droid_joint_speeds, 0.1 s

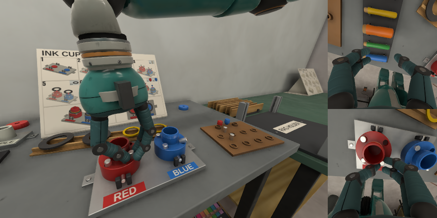R joints 101 42 -84 115 -91 83 -8, 368 -47 64, 3 -8 -100, 22 -97 9, 5, tips 0 -13 145, 12 12 147, -12 6 145. L joints 84 78 -65 121 -85 89 -10, 396 248 114, -1 2 -100, 29 -96 -2, 53, tips 0 36 146, 12 -35 146, -12 -35 146. Torso joints 468. Base. Head -23 20. Camera 193 -37 208, 86 -37 -34, -40 -92 0

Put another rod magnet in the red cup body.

[0.03, 0.02, 0.03, 0.00, 0.06, 0.03, 0.07, 0.88, 0.000, -0.020, -0.001, 0.000, 0.016, -0.001, 0.000, 0.050, -0.001, 0.00, 0.00, 0.00, 0.00, 0.00, 0.00, 0.00, 0.58, 0.000, 0.000, 0.000, 0.000, 0.000, 0.000, 0.000, 0.000, 0.000, 0.000, 0.000, 0.000, 0.00, 0.00, 0.00]
